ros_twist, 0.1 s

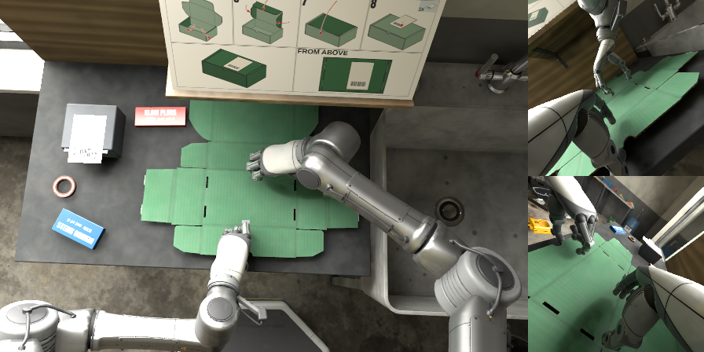R 601 -61 39, 1 -1 -100, 0 100 -1, 69, tips 12 9 134, 25 93 135, 7 94 135, -11 94 131. L 440 19 22, 25 -4 -97, -96 14 -25, 30, tips 14 -16 122, 17 -77 123, 6 -47 80, -11 -43 72. Base. Camera 381 -25 1079, 20 0 -98, 1 -100 1

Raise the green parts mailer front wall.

right_twist: {linear: {x: -0.086, y: -0.032, z: -0.002}, angular: {x: 0.00, y: 0.00, z: 0.00}}
right_gripper: {position: 0.068}
right_thumb: {thumb_x: 0.000, thumb_y: 0.000, thumb_z: 0.000}
right_index: {index_x: 0.000, index_y: 0.000, index_z: 0.000}
right_middle: {middle_x: 0.000, middle_y: 0.000, middle_z: 0.000}
right_ring: {ring_x: 0.000, ring_y: 0.000, ring_z: 0.000}
left_twist: {linear: {x: 0.000, y: 0.000, z: 0.000}, angular: {x: 0.00, y: 0.00, z: 0.00}}
left_gripper: {position: 0.015}
left_thumb: {thumb_x: 0.004, thumb_y: -0.014, thumb_z: 0.002}
left_index: {index_x: 0.000, index_y: 0.000, index_z: 0.000}
left_middle: {middle_x: 0.000, middle_y: 0.000, middle_z: 0.000}
left_ring: {ring_x: 0.000, ring_y: 0.000, ring_z: 0.000}
cmd_vel: {linear: {x: 0.000, y: 0.000}, angular: {z: 0.00}}
